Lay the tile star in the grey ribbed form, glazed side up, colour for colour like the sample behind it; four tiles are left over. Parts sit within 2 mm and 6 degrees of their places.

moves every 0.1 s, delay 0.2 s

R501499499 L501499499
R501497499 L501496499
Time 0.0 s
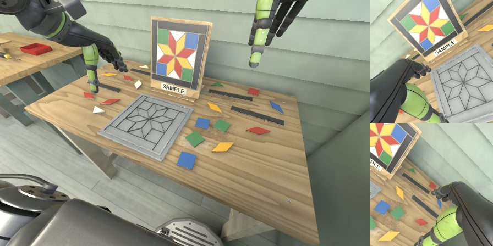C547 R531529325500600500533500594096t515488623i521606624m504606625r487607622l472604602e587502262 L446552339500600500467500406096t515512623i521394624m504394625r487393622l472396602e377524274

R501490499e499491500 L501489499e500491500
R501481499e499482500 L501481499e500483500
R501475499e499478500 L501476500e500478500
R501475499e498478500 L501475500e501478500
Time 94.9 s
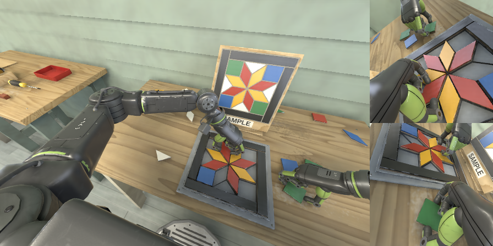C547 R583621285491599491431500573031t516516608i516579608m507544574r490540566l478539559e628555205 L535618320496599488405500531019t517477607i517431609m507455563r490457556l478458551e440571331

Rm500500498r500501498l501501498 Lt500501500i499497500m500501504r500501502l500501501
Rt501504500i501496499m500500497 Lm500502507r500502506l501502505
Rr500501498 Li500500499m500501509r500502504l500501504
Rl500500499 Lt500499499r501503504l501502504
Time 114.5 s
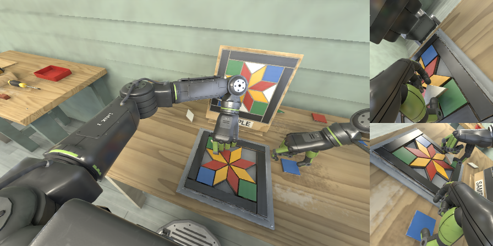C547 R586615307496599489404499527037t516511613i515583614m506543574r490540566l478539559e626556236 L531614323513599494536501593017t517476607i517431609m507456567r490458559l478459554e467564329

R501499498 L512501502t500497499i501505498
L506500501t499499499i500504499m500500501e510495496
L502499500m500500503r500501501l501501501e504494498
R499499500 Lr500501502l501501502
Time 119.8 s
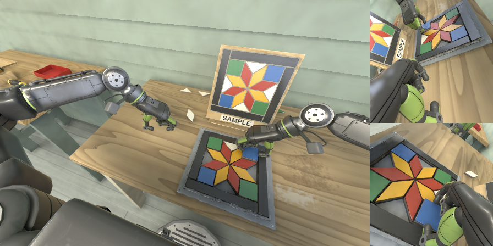C547 R556616316496599488406500534029t517517608i517578608m506544564r490543557l478542551e621555253 L472602333501600493400500495028t516483606i516423607m507457574r490459566l479460559e386555303

L474494503497477500500
L481495502498483500500
L487497501499489500500
L492498500500494500500
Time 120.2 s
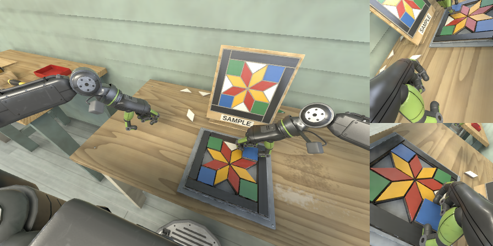C547 R557616317496599488406500534029t517518608i517578609m506545563r490543556l478541551e621555253 L458599335505599490410500457028t516483606i516423607m507457574r490459566l479460559e375555287

L497498499500497500500
Ri502483493
L500499499
hold
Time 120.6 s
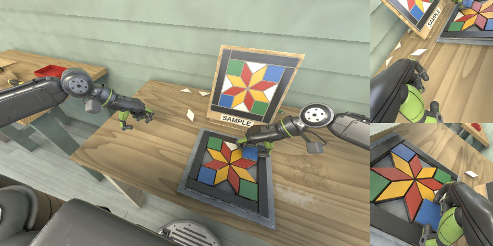C547 R557616317496599488406500534029t517518608i517578609m506545563r490543556l478541551e621555253 L455599335506599490414500449028t516483606i516423607m507457574r490459566l479460559e373555282

hold
hold
hold
R501499498
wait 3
R501499498
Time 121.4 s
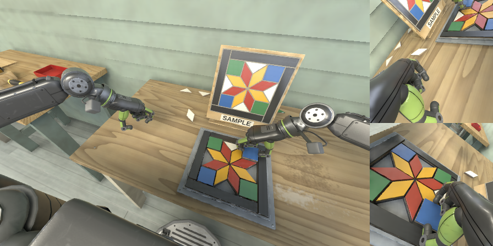C547 R557616316496599488406500534029t517518608i517578609m506545563r490543556l478541551e621555253 L455599335506599490414500449028t516483606i516423607m507457574r490459566l479460559e373555282

R502499498
R502502498
R501505499e499500501
R500506499e499500502
R500504499e499501502
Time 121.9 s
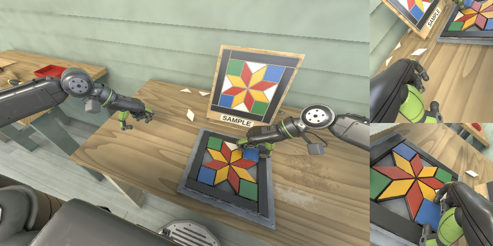C547 R557617316496599488406500534029t517518608i517578609m506545563r490543556l478541551e621556253 L455599335506599490414500449028t516483606i516423607m507457574r490459566l479460559e373555282

Re500501500
hold
hold
hold
Rt500507498i501491497
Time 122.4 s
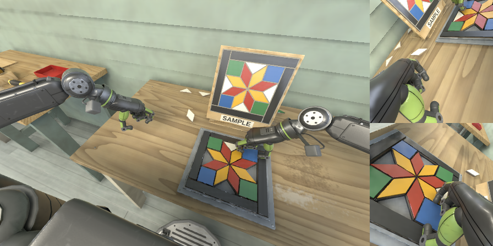C547 R557618316496599488406500534029t517518607i517578609m506545563r490543556l478541551e621556253 L455599335506599490414500449028t516483606i516423607m507457574r490459566l479460559e373555282

R500499499t499500500i500499500
R500498499t500498501i500502504
R500495499t500498501
R501490498t500498501
R500487499500501500500t500501498i499498496m500498512r500497510l501498509
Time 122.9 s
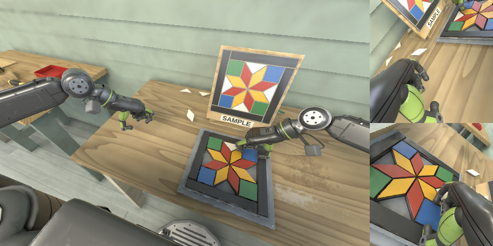C547 R557618316496599488406500534030t516517608i517578610m506545563r490543556l478541551e621556253 L455599335506599490414500449028t516483606i516423607m507457574r490459566l479460559e373555282

R496491501500506500500t499502500i498497499m500498511r500498509l501498508
R492496502500512501500t499501498i499498496m500499510r500498508l501498507
R489498504500519500500t500504499i500497498m500500502r500500502
R486498506500525500500t500508498i501493496m500500497r500500498l500500498e499484500
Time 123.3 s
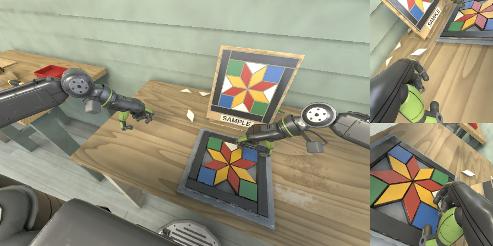C547 R556614317495599488408500539028t516517607i516577610m506543573r490540564l479539558e621554253 L455599335506599490414500449028t516483606i516423607m507457574r490459566l479460559e373555282

R483499507500527500500t500502500i500499499m500501500r500500501l500501500e496479505
R482498507501527501500t500497500i500502500m500500501r500500501l500500501
R482499506500527501500
R483499505500527501500e493495511
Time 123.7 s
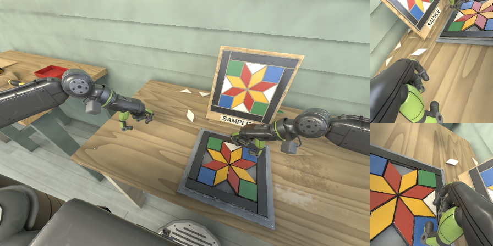C547 R549615320492599491428501570022t516522606i517573607m506544573r490540565l479539558e621549253 L455599335506599490414500449028t516483606i516423607m507457574r490459566l479460559e373556282

R484499506500527500500e495513512
R483499507500529500500e492518517
R482499509500532500500
R480499509500533500500
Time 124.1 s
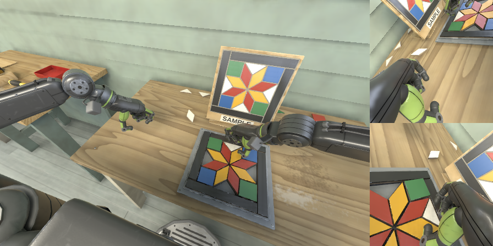C547 R542615323489599495462501592027t516518606i516576607m506543574r490540566l479539560e618547258 L455600335506599490414500449028t516483606i516423607m507457574r490459566l479460559e373556282

R480499509501531500500
R483500507501528501500
R487501506500523501500e473502525
R491502504500517500500
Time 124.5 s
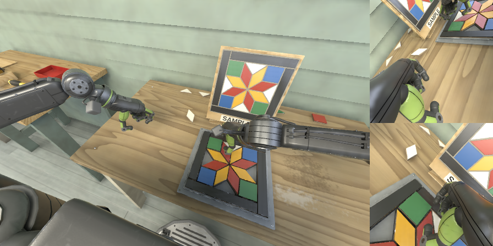C547 R533615327488599501508500600027t516518606i516576607m506543574r490540566l479539560e609552270 L455599335506599490414500449028t516483606i516423607m507457574r490459566l479460559e374555282

R493501502500512500500
R496499501500508500500
R498499500500504500500
hold
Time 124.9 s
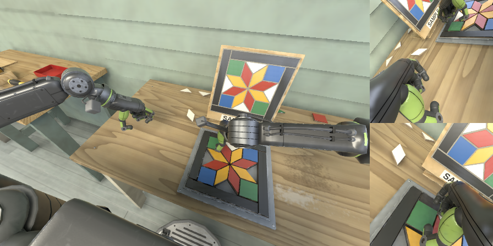C547 R529615330488599504531500595027t516518606i516576607m506543574r490540566l479539560e600552279 L455599335506599490414500449028t516483606i516423607m507457574r490459566l479460559e374555282

hold
R500503498
R499507498
R500508498
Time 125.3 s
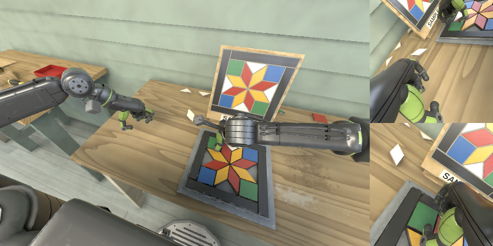C547 R528615330488599504533500594027t516518606i516576607m506543574r490540566l479539560e598552280 L455599335506599490414500449028t516483606i516423607m507457574r490459566l479460559e374555282

R501506499
R501503498
R500500496
R499499495
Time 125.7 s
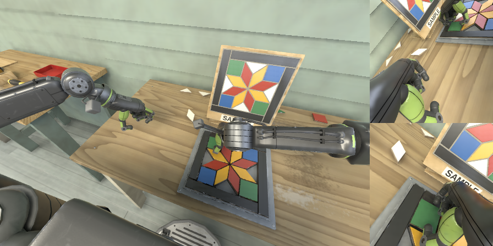C547 R528618330488599504533500594027t516518606i516576607m506543574r490540566l479539560e598554280 L455599335506599490414500449028t516483606i516423607m507457574r490459566l479460559e374555282

R499499496
R499499496
R499499495
hold
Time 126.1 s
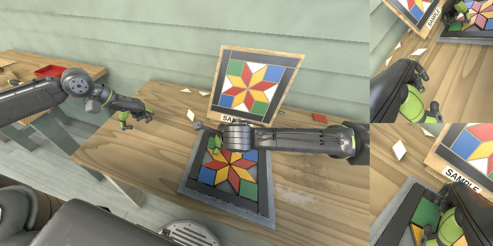C547 R528618328488599504533500594027t516518606i516576607m506543574r490540566l479539560e598555280 L455599335506599490414500449028t516483606i516423607m507457574r490459566l479460559e374555282

hold
R501496499
R501493499
R501489499
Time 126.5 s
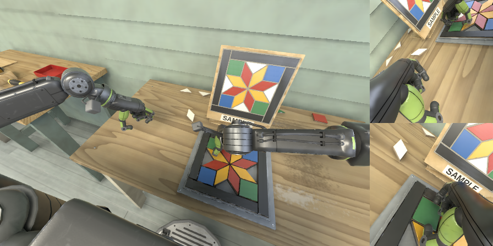C547 R527618327488599504533500594027t516518606i516576607m506543574r490540566l479539560e598555280 L455599335506599490414500449028t516483606i516423607m507457574r490459566l479460559e374555282

R500487499
R500491499
hold
hold
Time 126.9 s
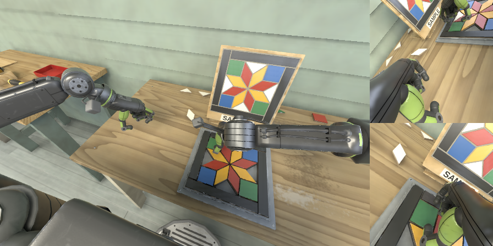C547 R527614327488599504533500594027t516518606i516576607m506543574r490540566l479539560e598553280 L455599335506599490414500449028t516483606i516423607m507457574r490459566l479460559e374555282

R501492499e499491500
R501485499e498488500
R500486499
R500491499
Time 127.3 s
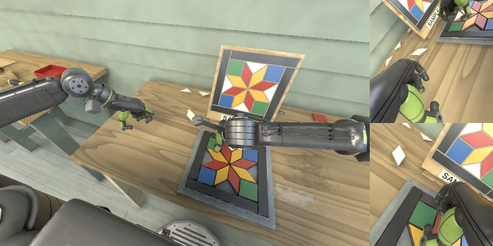C547 R527612327488599504533500594027t516518606i516576607m506543574r490540566l479539560e598551280 L455599335506599490414500449028t516483606i516423607m507457574r490459566l479460559e374555282

R501495499
hold
hold
hold
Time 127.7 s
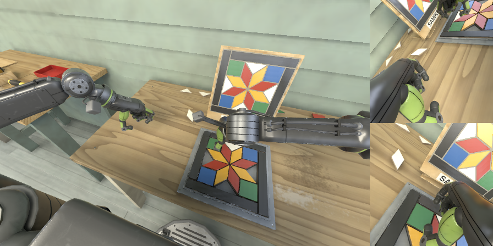C547 R527609327488599504533500594027t516518606i516576607m506543574r490540566l479539560e598549280 L455599335506599490414500449028t516483606i516423607m507457574r490459566l479460559e374555282

B502503500
B506512499
B512525499
B517537499
B521546499
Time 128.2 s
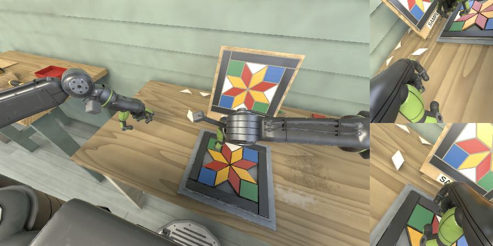C547 R527609328488599504533500594027t516518606i516576607m506543574r490540566l479539560e597549281 L455599336506599490414500449028t516483606i516423607m507457574r490459566l479460559e372555283

B523550498
B523550498
B521545498
B517537499
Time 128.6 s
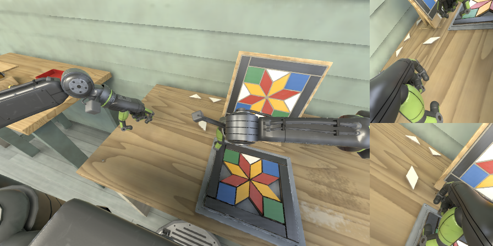C547 R527609328488599504533500594027t516518606i516576607m506543574r490540566l479539560e598549280 L455599335506599490414500449028t516483606i516423607m507457574r490459566l479460559e374555282

B512526499
B506513500
hold
hold
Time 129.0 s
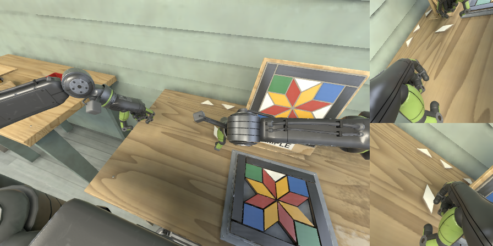C548 R528609327489599504533500594027t516518606i516576607m506543574r490540566l479539560e600549278 L456599334506599489414500449028t516483606i516423607m507457574r490459566l479460559e375555281

hold
hold
hold
hold
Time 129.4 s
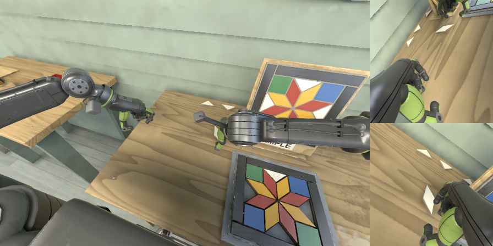C547 R528609327488599504533500594027t516518606i516576607m506543574r490540566l479539560e598549280 L455599335506599490414500449028t516483606i516423607m507457574r490459566l479460559e373555283

hold
hold
R506501510500500498500t500502500i500498500
R510503524499499496500l500500499 L500499499
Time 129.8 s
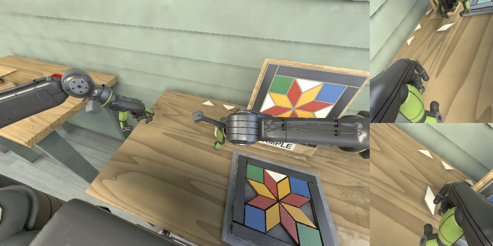C547 R527609327489599504533500594027t516518606i516576607m506543574r490540566l479539560e599549279 L455599335506599489414500449028t516483606i516423607m507457574r490459566l479460559e374555282

R515505537498499493500t500501500l500501500
R520506546497499491500t500502500i500498500e485497510
R523505553497499490500t501500500i500500501l501500500e481497512
R525502558497499490500i500501500e475500515
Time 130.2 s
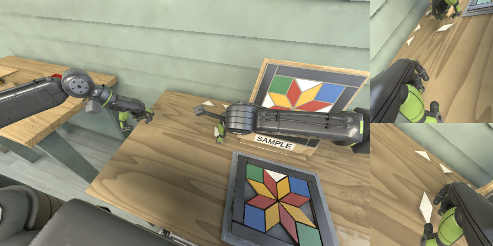C547 R531610337495600502532500595025t516519606i516574607m506543574r490540566l479539559e596549281 L455599335506599490414500449028t516483606i516423607m507457574r490459566l479460559e373555282

R526501559497499489500t500499500i500501500l500499500e469503517
R526501557498499489500e465506517
R522506550498499490500
R518510541499499492500
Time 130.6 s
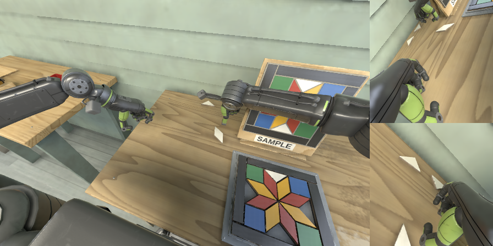C547 R542612362510599496531501595025t517519606i516575608m506543574r490540566l479539560e586549287 L455599335506599490414500449028t516483606i516423607m507457574r490459566l479460559e373555282

R514510531500499494500
R511508522500499495500e472519506
R507504514e480516503
R504502506500500498500e486510502
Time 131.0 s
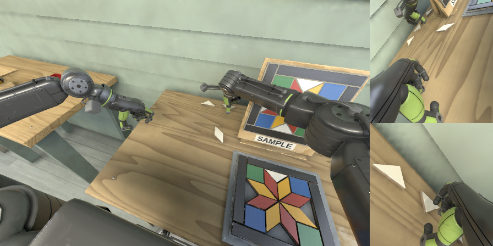C547 R551616380521597493530501596025t516519606i516575608m506543574r490540566l478539560e570555293 L455599335506599490414500449028t516483606i516423607m507457574r490459566l479460559e374555282

R502500502
hold
R501499499501500500500
hold
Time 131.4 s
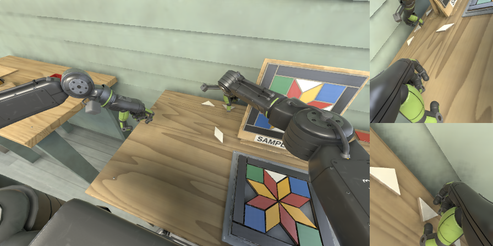C547 R552618385525597492529501596025t516519606i516575608m506543574r490540566l478539560e564560294 L455599335506599490414500449028t516483606i516423607m507457574r490459566l479460559e374555282

hold
R500501498500501500500
R499504498500502500500
R498508498
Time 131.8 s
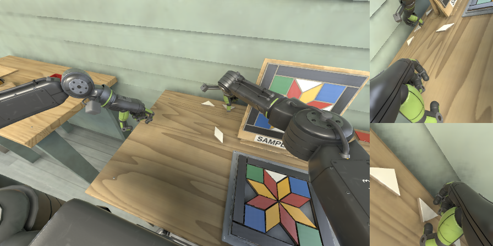C547 R553618385525597493529500596025t516519606i516575608m506543574r490540566l478539560e564560294 L455599335506599490414500449028t516483606i516423607m507457574r490459566l479460559e374555282

R499510498e496512499
R501509498
R502506499
R501503499
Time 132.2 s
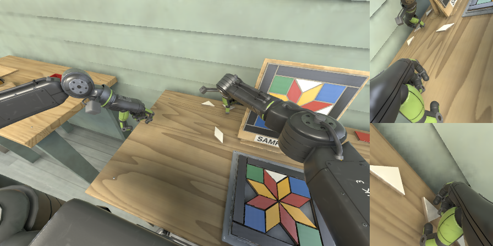C547 R552622385525597492531500595025t516519606i516575608m506543574r490540566l478539560e563563294 L455599335506599490414500449028t516483606i516423607m507457574r490459566l479460559e374555282

hold
hold
hold
R501497498 Lt500499500i500501500
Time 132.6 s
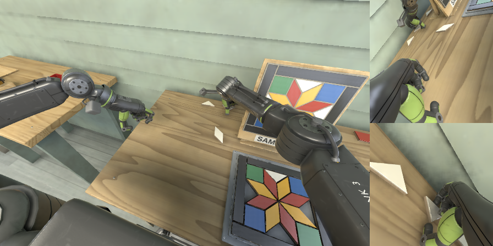C547 R552623385525597492531500595025t516519606i517574607m506543574r490540566l478539560e563565294 L455599335506599490414500449028t516483606i516423607m507457574r490459566l479460559e374555282

R501494498500501500500t501505500i500496501 Lt500496500i500503500m500500498r500500499l500500499
R501494499 Lt500499500i500501500m500499500r500500501l500501500
Ri501495500 Lt500497500i500503500m500500499r500500499l500500499
Ri500495500 Lt501500500i500500501m500500501r500500501l500500501
Rt500502500i500496500 Lt500499500i500502500m499500500r500500499l501500500
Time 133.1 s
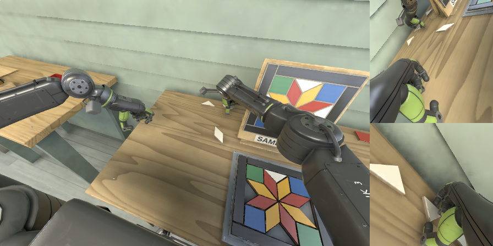C547 R552622385525597492532500595020t517522606i517571608m506543574r490540566l478539560e563564294 L455599335506599490414500449025t516481606i516425607m507457573r490460565l479461559e374555282

Rt499499500i500499500 Lt500501500i500499500m500500501r500500501l500500501
Rt500502499i501498499m500500498r500500498l500501498 Lt500501500i500500499
Rt500503499i501496498m500500497r500500497l501500497
Rm500500497l501501497
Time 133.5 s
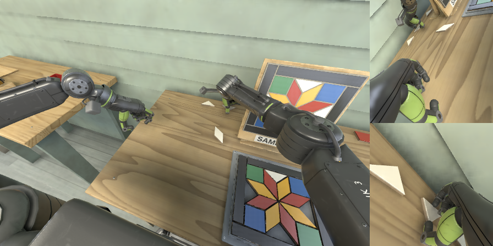C547 R552622385525597492532500595018t517523607i517569608m506543574r490540566l478539560e563564294 L455599335506599490414500449023t516480606i516426608m506457574r490460566l479461559e374555282

Rt500505498i500494498m500500497r500500497l501501497 Li500500501
Rm500500497r500500497
R501496498m500500497l500500498
R501492498i501494498m500500497r500500497l500500498
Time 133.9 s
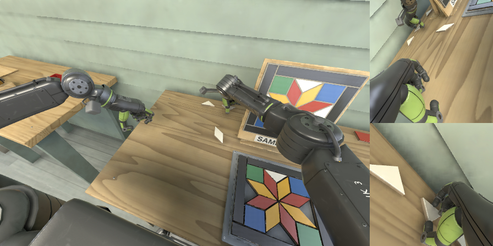C547 R552622385525597492532500595018t517523607i517569608m506543571r490540563l479540556e563564294 L455599335506599490414500449024t516481606i516425607m507457575r490460566l478461560e374555282

R501487499
R500485498500499501500m500500497r500501497l500501498
R496486493500493501500
R491489488500486500500m500500497l500501498
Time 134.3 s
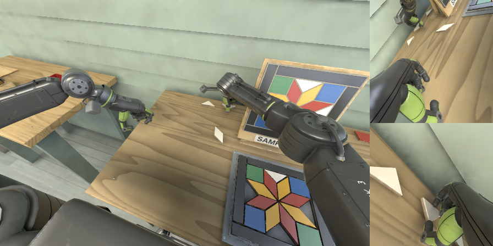C547 R552619385525597492532500595018t517524607i517569608m506543567r490540559l479540554e563562294 L455599335506599490414500449025t516481606i516425608m507457575r490460566l478461560e374555282

R486490481500479500500m500501498r500501498
R482490476500472500500e537491490
R479493473500468500500 Le500500500
R477496471500465500500m500501499r499502499l500501499 L502499500500499500500
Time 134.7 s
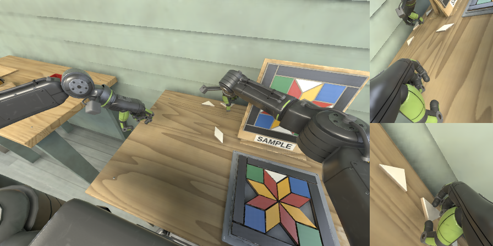C547 R548614380526597497512500599018t517524607i517569608m506544564r490541557l478541552e575560292 L455599335506599490414500449025t516481606i516425608m507457575r490460566l478461560e374555282

R476494472500464501500 L510501507501497501500
R477494471499464501500 L521505516502494502500
R477491472500464500500 L533507525503490502500
R477491472500464500500 L541509532504486502500
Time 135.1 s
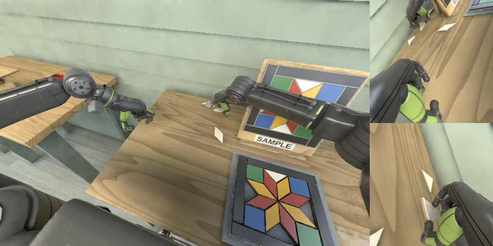C547 R539612369524596510462500593018t517524607i517569608m506545563r490543556l478542551e589557286 L457600337506599490415500448025t516481606i516425608m507457575r490460566l478461560e374555284

R477492471500464500500 L547510537505484503500
R480492469500464501500 L551511540505484504500
R490495461499464501500 L553511541505483504500e553501552
R502498453499465500500 L553511541505483504500
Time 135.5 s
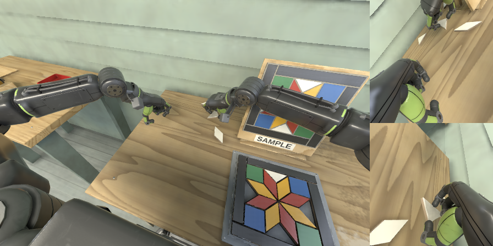C547 R528609358516596521420500560018t517524607i517569608m506545563r490543556l478542551e596558282 L473604350504600495426499433025t516481606i516425608m507457575r490460566l478461560e386556303

R514502444500467500500 L553510542505483504500
R522504439500468500500 L553510541504483504500
R526506437499469500500e530509466 L553507542504483505500
R527506438499470500500 L551504541504483505500
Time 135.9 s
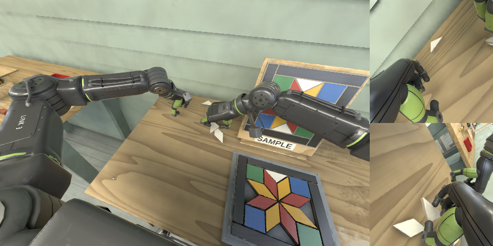C547 R527608338503596527401500511018t517524607i517569608m506545563r490543556l478542551e605562273 L496609369498600501445499417025t516481606i516425608m507457575r490460566l478461560e411557323

R527506438499470500500 L545506536504485505500e573501510
R526506438499469500500 L537509530503487504500e567502503
R525506438499469500500 L528509523502490503500
R525506438498469499500 L519508516502493502500
